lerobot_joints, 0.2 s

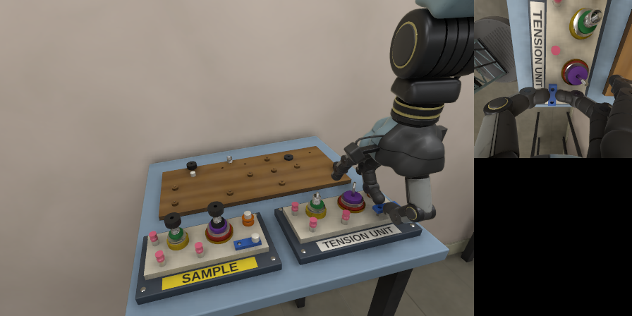R joints 24 18 -11 143 14 17 -15, 393 -230 48, 5 -3 -100, 84 -54 6, 8, tips 0 -17 158, 30 108 169, 0 14 160, -30 110 169. Torso joints 524. Base. Camera 307 201 382, 64 -59 -50, -71 -70 -8
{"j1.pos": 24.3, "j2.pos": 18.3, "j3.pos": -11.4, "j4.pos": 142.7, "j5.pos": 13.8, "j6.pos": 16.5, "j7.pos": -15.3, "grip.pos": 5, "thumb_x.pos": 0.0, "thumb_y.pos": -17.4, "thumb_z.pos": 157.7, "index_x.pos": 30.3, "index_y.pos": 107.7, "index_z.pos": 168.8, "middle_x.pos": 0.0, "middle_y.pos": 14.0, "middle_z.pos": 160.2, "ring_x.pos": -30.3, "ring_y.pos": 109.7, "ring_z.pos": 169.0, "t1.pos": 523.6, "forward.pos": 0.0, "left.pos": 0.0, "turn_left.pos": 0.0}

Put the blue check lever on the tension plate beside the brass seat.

{"j1.pos": 24.6, "j2.pos": 18.5, "j3.pos": -11.1, "j4.pos": 142.7, "j5.pos": 14.0, "j6.pos": 16.2, "j7.pos": -15.5, "grip.pos": 0, "thumb_x.pos": 0.0, "thumb_y.pos": -16.4, "thumb_z.pos": 157.2, "index_x.pos": 30.3, "index_y.pos": 107.7, "index_z.pos": 168.7, "middle_x.pos": 0.0, "middle_y.pos": 11.3, "middle_z.pos": 158.8, "ring_x.pos": -30.3, "ring_y.pos": 115.7, "ring_z.pos": 164.2, "t1.pos": 523.6, "forward.pos": 0.0, "left.pos": 0.0, "turn_left.pos": 0.0}
